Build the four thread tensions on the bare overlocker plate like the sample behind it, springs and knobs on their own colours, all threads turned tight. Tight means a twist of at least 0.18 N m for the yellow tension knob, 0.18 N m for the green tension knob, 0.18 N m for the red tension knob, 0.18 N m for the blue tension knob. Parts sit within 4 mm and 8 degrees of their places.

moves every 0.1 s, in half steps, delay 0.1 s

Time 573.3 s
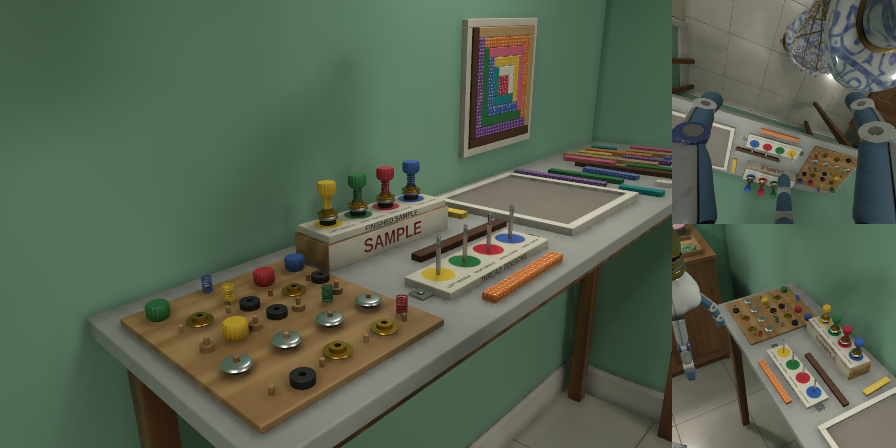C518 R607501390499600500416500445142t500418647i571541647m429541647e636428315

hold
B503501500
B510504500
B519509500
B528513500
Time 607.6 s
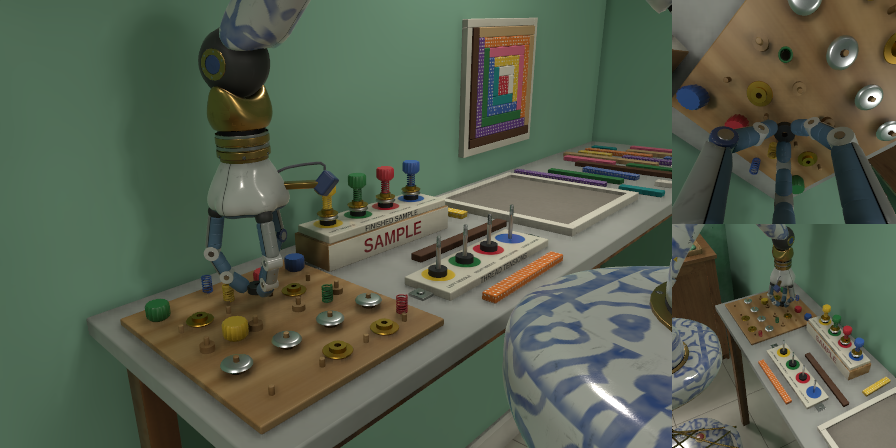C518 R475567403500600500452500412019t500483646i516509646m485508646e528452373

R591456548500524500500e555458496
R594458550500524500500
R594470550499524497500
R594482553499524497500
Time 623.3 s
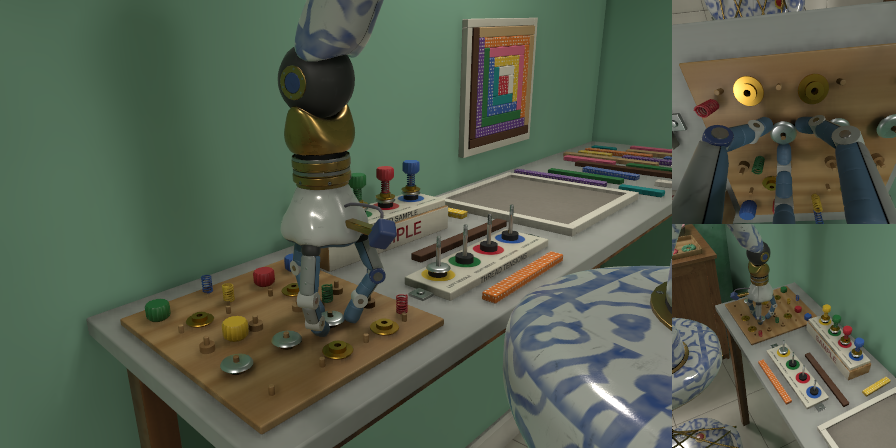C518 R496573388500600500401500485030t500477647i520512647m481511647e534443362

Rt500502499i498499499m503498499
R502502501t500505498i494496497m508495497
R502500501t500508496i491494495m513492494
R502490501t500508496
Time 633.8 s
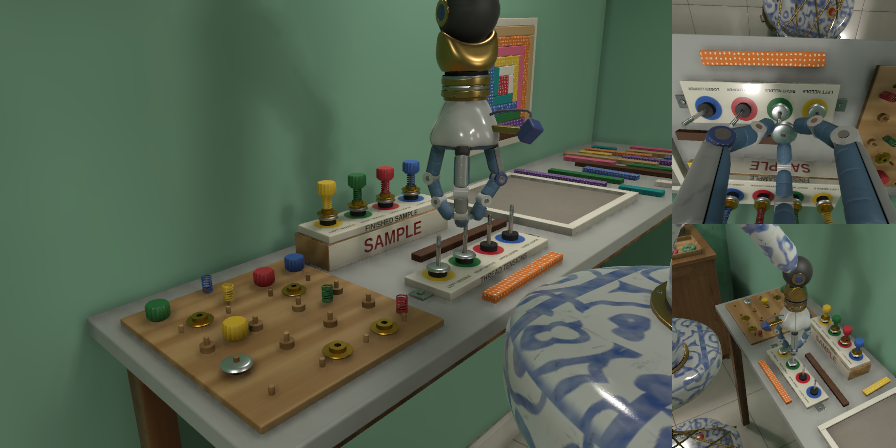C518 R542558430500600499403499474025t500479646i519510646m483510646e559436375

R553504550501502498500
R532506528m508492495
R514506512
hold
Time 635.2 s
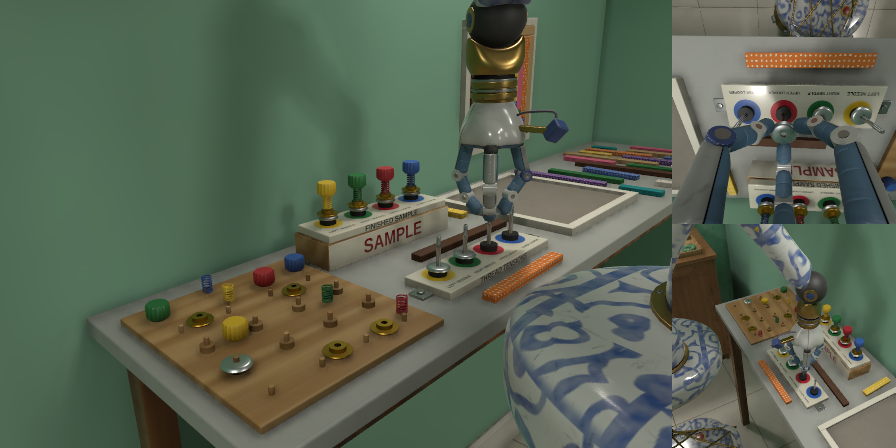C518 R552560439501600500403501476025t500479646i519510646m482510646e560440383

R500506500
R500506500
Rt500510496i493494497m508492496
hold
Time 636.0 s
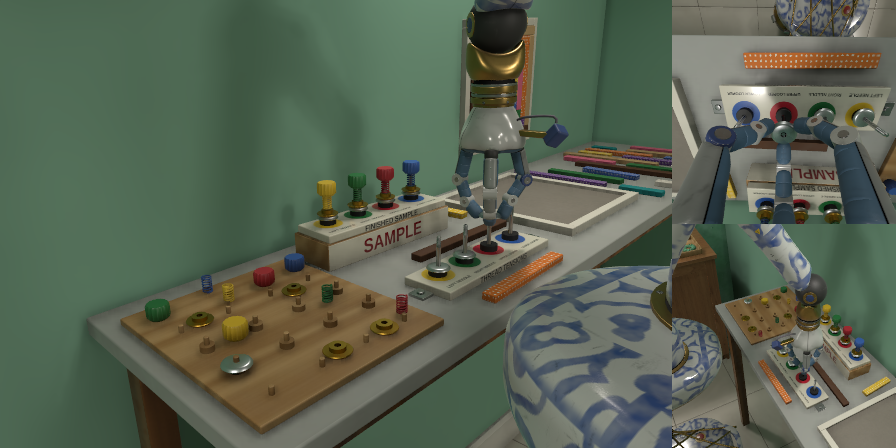C518 R552562439501600500403501476026t500479646i519510646m482510646e560440384

R500538500
R501532498
R500524500t500508497i495495498m506494497
R500514500t500503499i498498499m502498499
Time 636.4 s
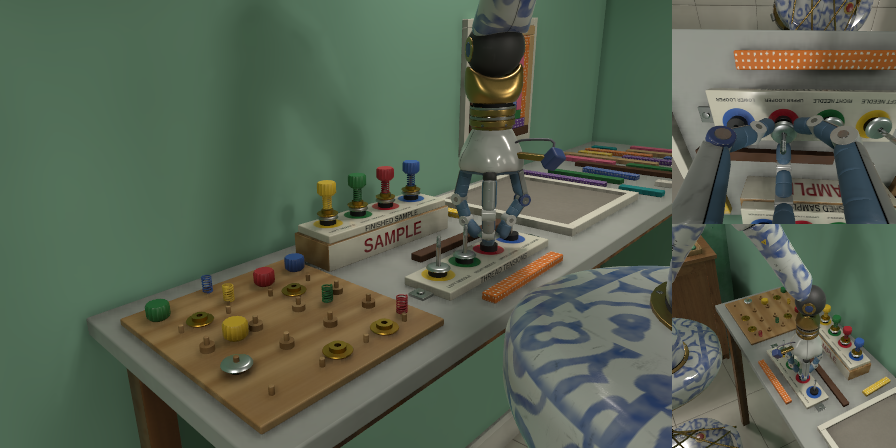C518 R552569439501600500403501476026t500479646i519510646m482510646e559444388

Rt500499500i501500500m499500500
R500502500t500499500i501501500m499501500
Rt500498500i502501500m498501500
Rt500498500i502501500m498501500
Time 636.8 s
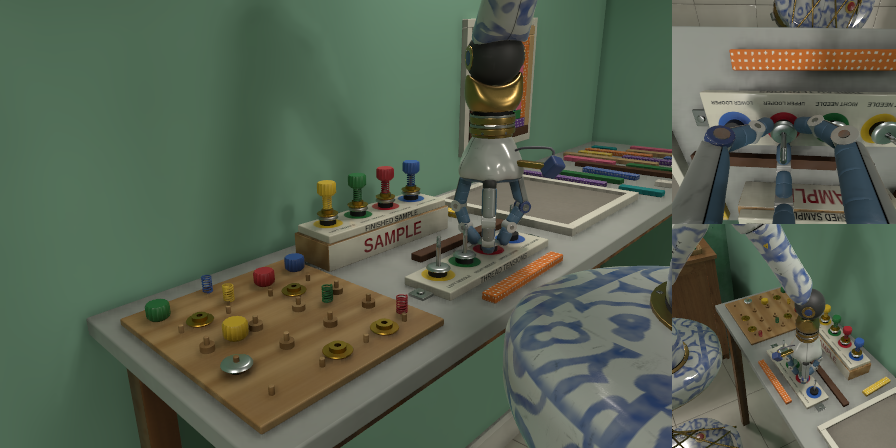C518 R552571439501600500403501476029t500477647i520511647m481511646e558445390

Rt500495500i504502500m496502500
Ri503502500
Rm497502500
R500498500i501501500
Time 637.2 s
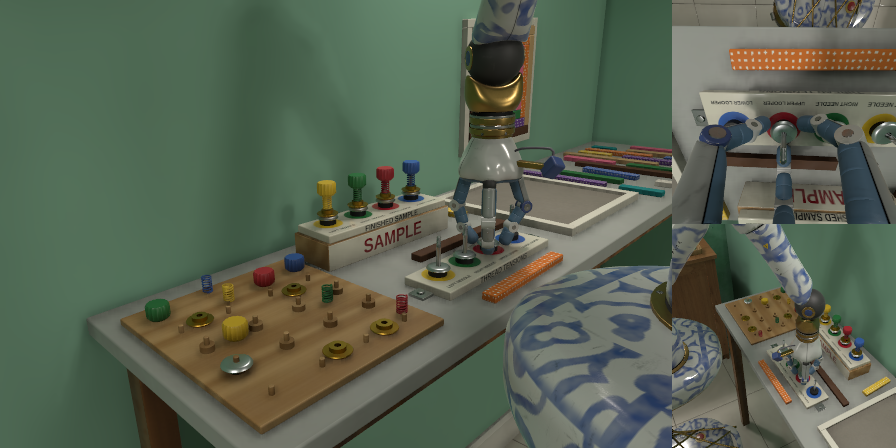C518 R552571439501600500403501476037t500473647i523513647m478513646e558445390

R501488498
R501474498
R498448499
R495432497
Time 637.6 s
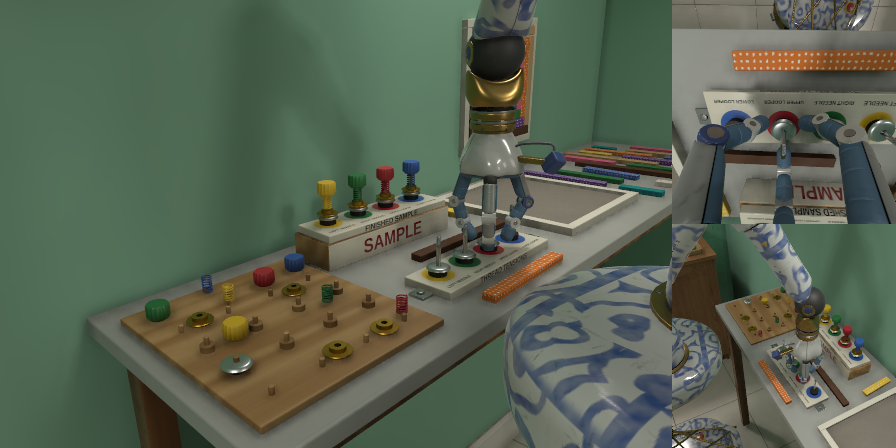C518 R552569439501600500403500476039t500472647i524513647m476514647e559443388

R478442478
R459464461
R436484441500498500500
R422496426
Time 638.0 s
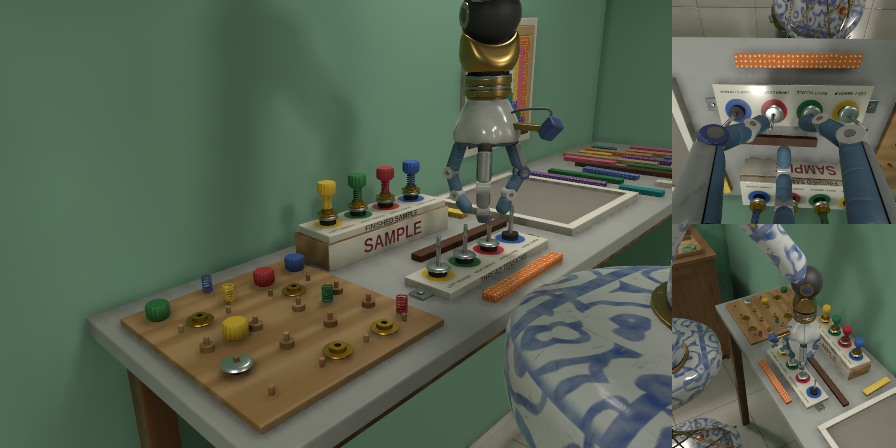C518 R548558435501600500403501476039t500472647i524514647m476514647e560438379

R416500420500496500500
R413500421e474492459
R414500419e473496461
R414500419499498502500e476498465
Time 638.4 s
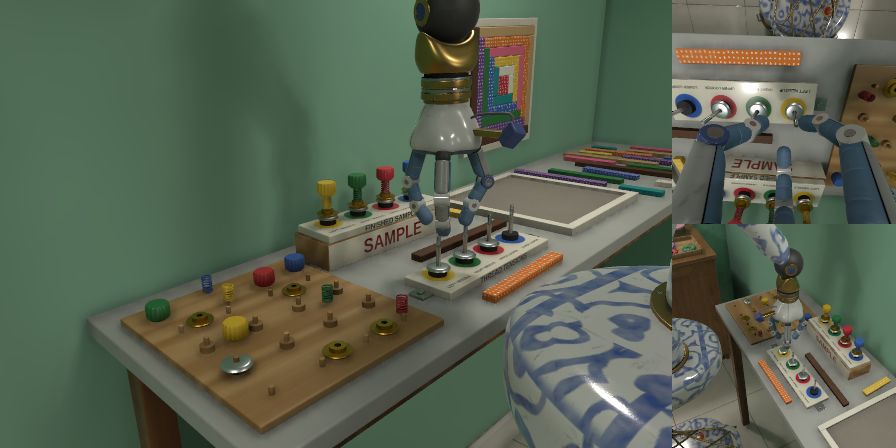C518 R531557420501600501404501474039t500472647i524514647m476514647e556435370

R414500419499496502500
R413500421
R413500421
R414500419499498502500
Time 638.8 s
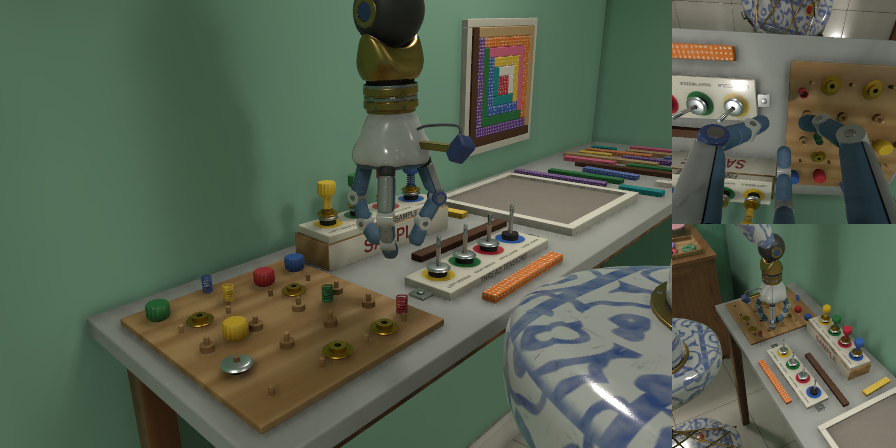C518 R513557403501600501404501472039t500472647i524514647m476514647e551435363

R414500419499496502500
R414500419
R414502419500496500500
R416504420
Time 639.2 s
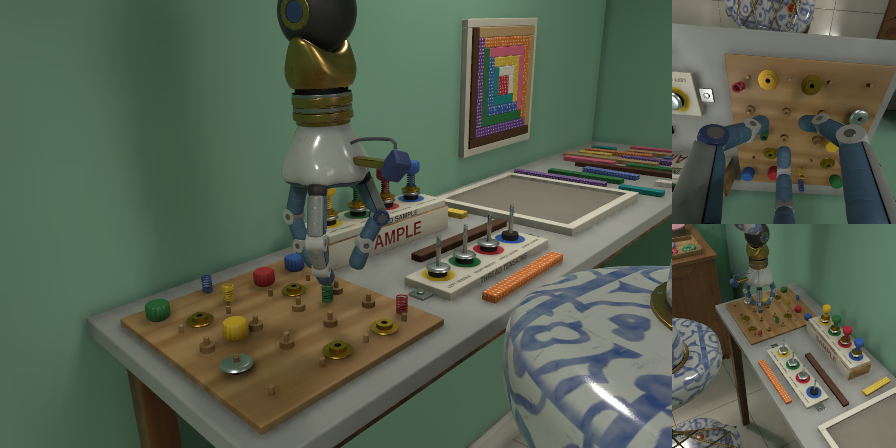C518 R495557386501600500405501470039t500472647i524514647m476514647e544437357

R418522424499498502500e447528472
R426540431499498502500
R445542449
R468532472499498502500
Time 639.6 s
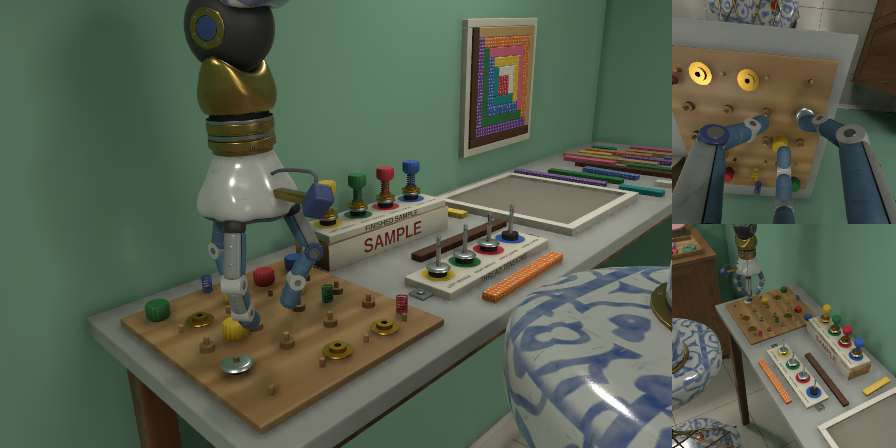C518 R478562370501600500405501468039t500472647i524514647m476514647e532442351

R488518489
hold
hold
hold
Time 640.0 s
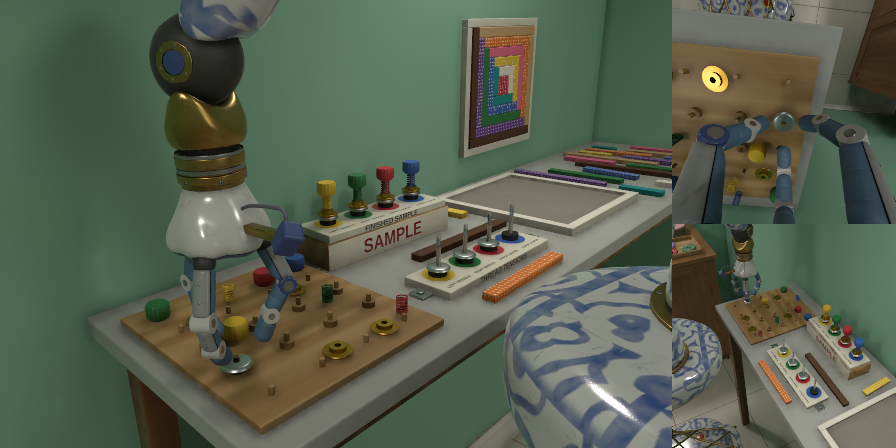C518 R474566367501600500405501468039t500472647i524514647m476514647e528446351

hold
R502508501
R503516499
R501524498
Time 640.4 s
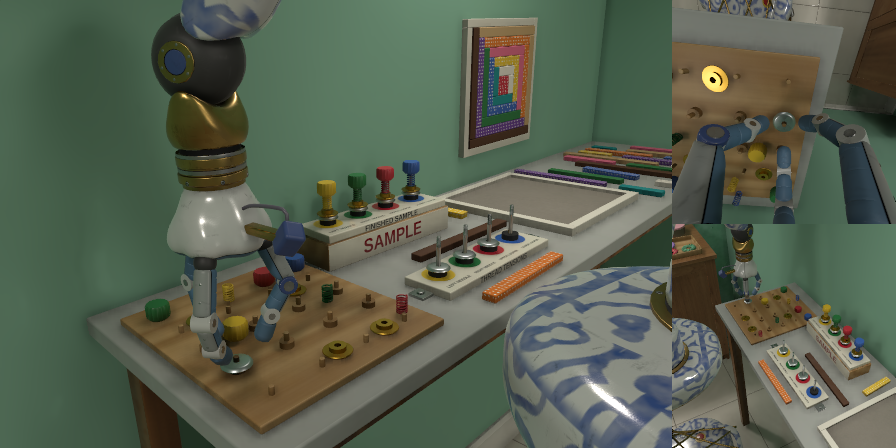C518 R474567367500600500405500468039t500472647i524514647m476514647e528446351

R500526500
R500520500
R500514500t500504500i497499500m502499500
Rt500506500i496498500m507496500
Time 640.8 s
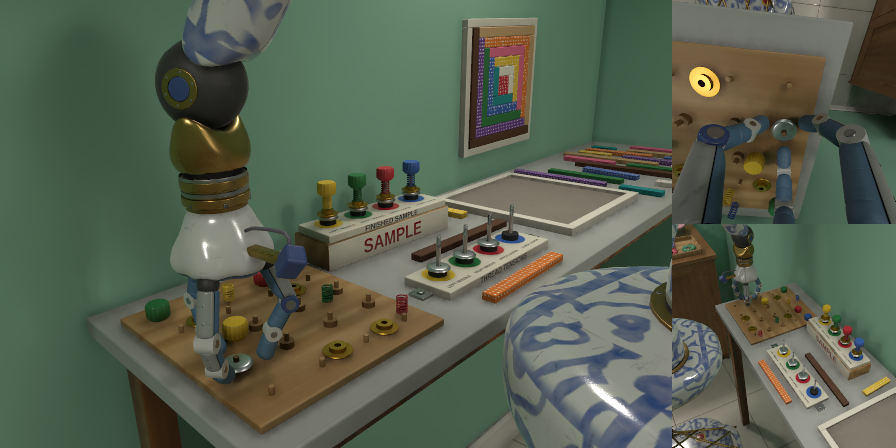C518 R474572367501600500405500468039t500472647i524514647m476514647e525448351

R502504501t500506500i496498500m504498500
Rt500506500i496498500m504498500
Ri496498500m504497500
Rt500501500i498499500m500499500
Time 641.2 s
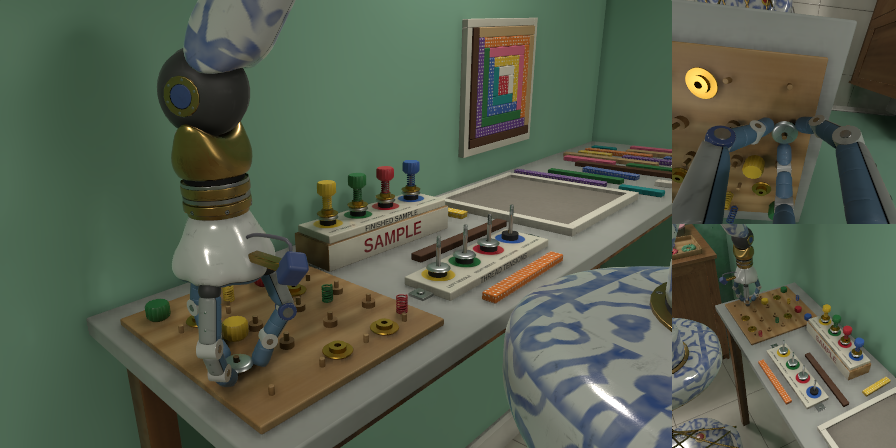C518 R474573367500600500405500468029t500479647i520512647m480512647e525448352

Rt500504498i496497498m504497498
R500500500t500508497i492495496m508495496
R500490500t500510495i489493494m512493494
R503474502m511494495
R516448516t500509496i490494495
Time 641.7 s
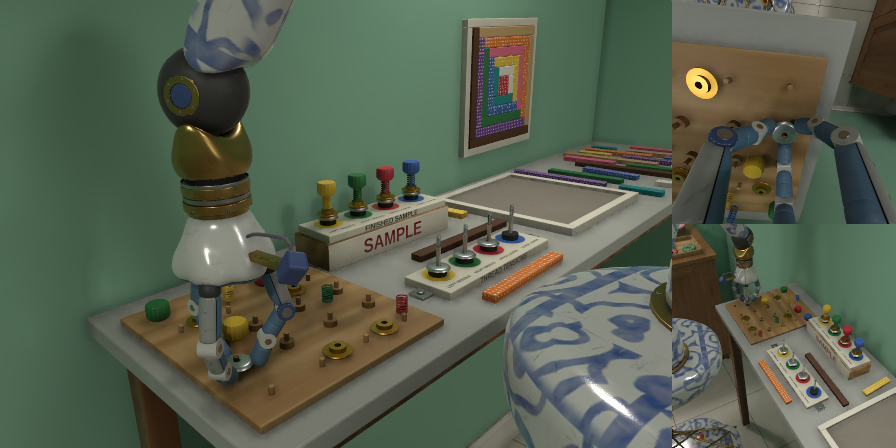C518 R474572367500600500405500468026t500480647i519511646m482511646e525448352

R534428532
R554436553500502500500m510493495
R571458566
R578480574
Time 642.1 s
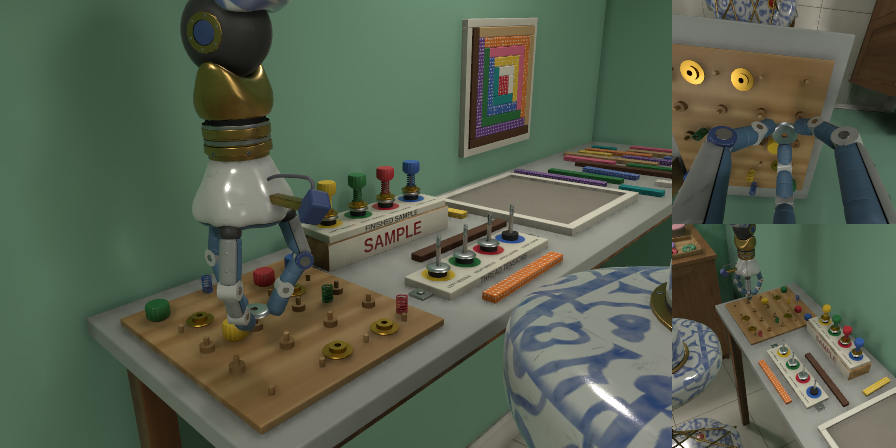C518 R480560373500600500405500468025t500480646i518511646m482511646e535441353

R582494576499502497500
R581500578499504497500
R581500578
R581498578500502500500i491493496e527490520
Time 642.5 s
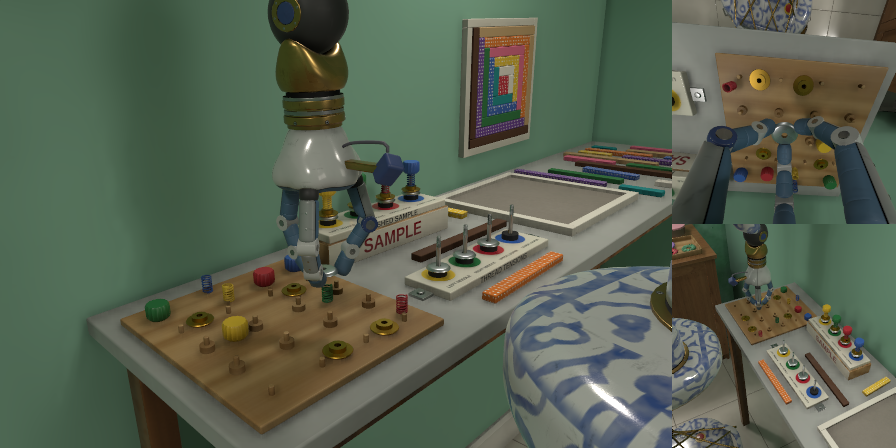C518 R497558388500600499405500470025t500480646i518511646m482511646e545436359

R580500575500502500500e524494521
R580500575
R582500576501502498500
R579500576
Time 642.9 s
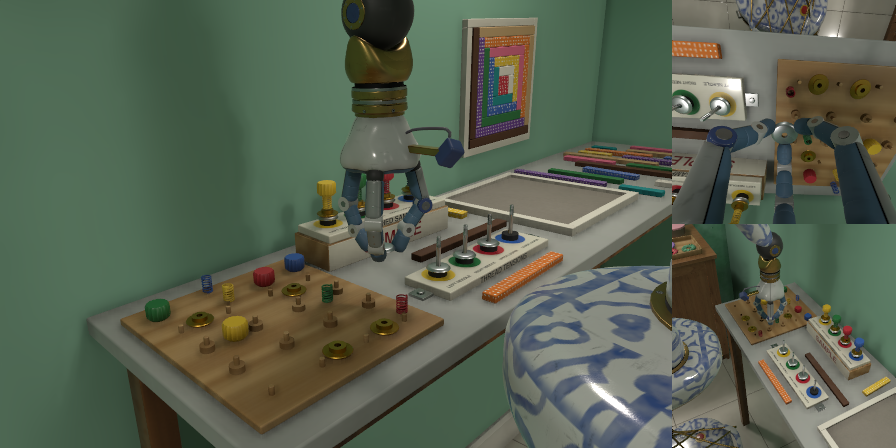C518 R514558404500600499404500471025t500480646i519511646m482511646e551435364

R579500576501504498500
R581500578
R582498576
R580500575501502498500
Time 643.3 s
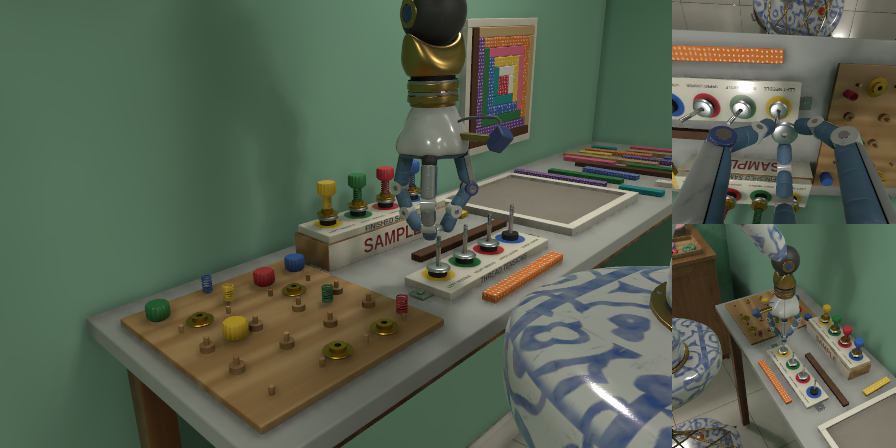C518 R531558420500600499404500473025t500480646i519511646m482511646e556436371

R580500575
R579500576501502498500
R580500575500502500500
R577500573500504500500
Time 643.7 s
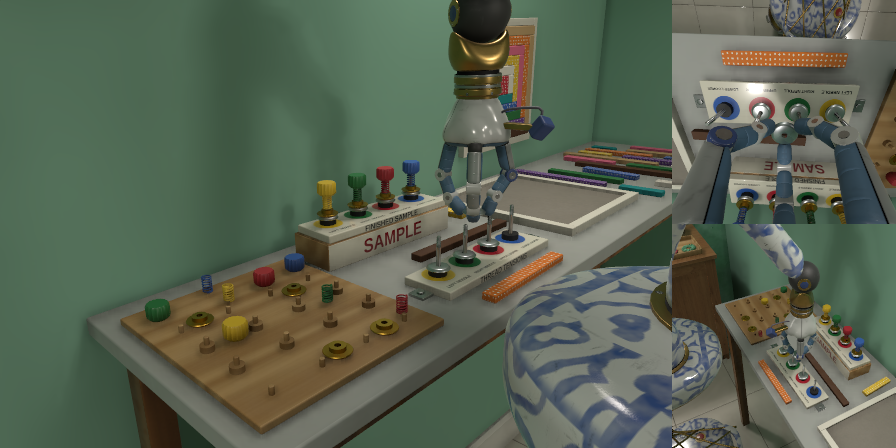C518 R547558435500600499403500474025t500480646i519511646m482511646e560438379

R571500566e514520540
R550502548
R528506526
R512506511i491492495m509492495
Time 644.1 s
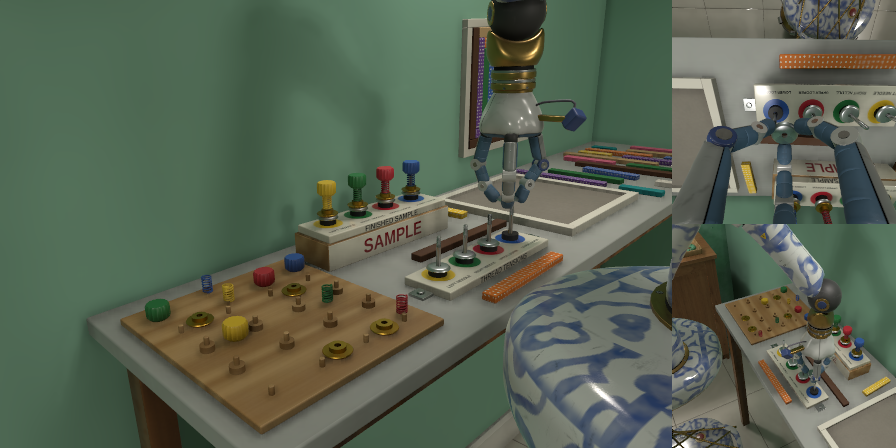C518 R562558448500600499403500476025t500480646i519511646m482511646e564442388

R504502505
hold
hold
hold
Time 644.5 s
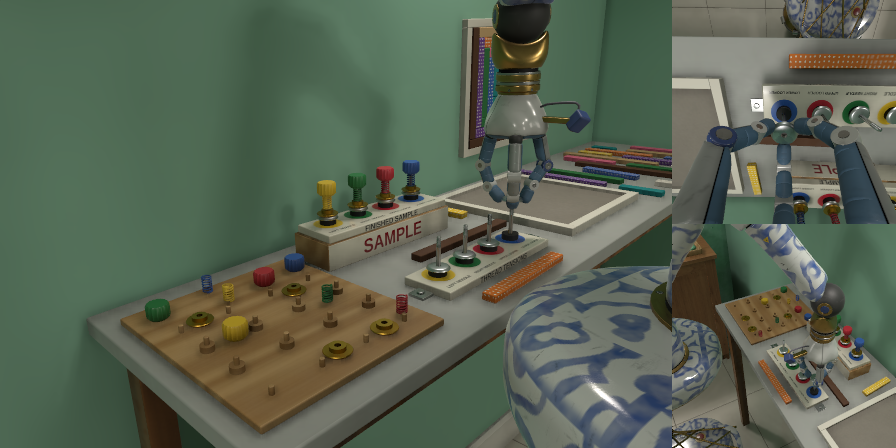C518 R563559450500600499403500476025t500480647i519510646m482510646e564443389

R501502498
R501506498
R501508498
R500506500
R500504500
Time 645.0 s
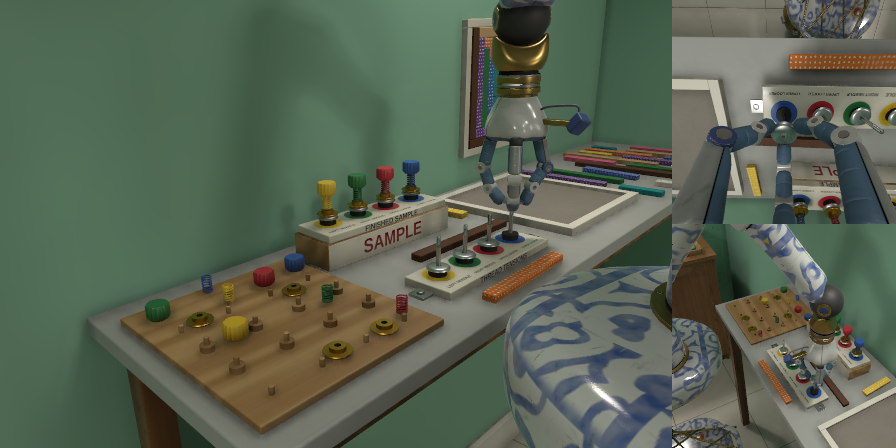C518 R563560450500600499403500476025t500480647i519510646m482510646e564443389

R500504500
R500506500
hold
R500502500
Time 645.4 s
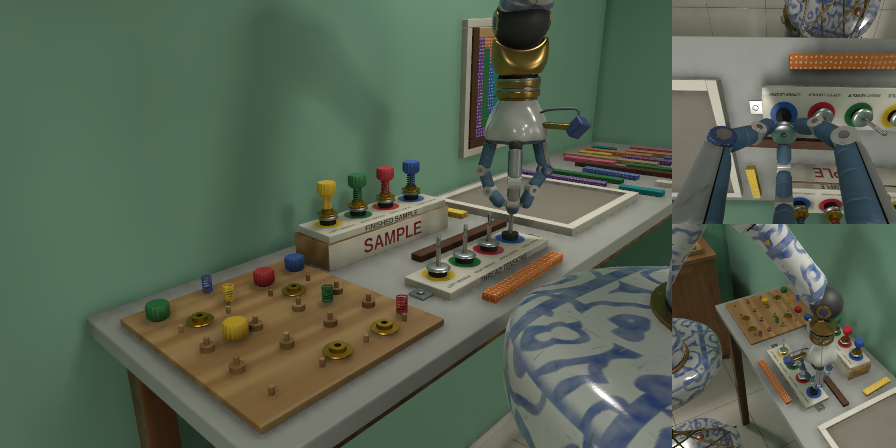C518 R563561450500600499403500476025t500480647i519510646m482510646e564443390

hold
hold
R500512500
R500526500
R500536500
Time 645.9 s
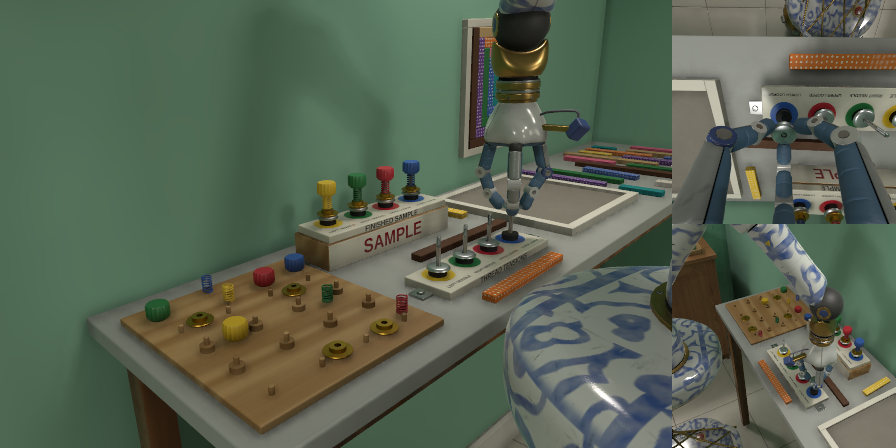C518 R563562450500600500403500476025t500480647i519510646m482510646e564444391

R500538500
R501534498
R500526500t500507497i494495497m507495497
R500514500t500502499i498498499m502498499
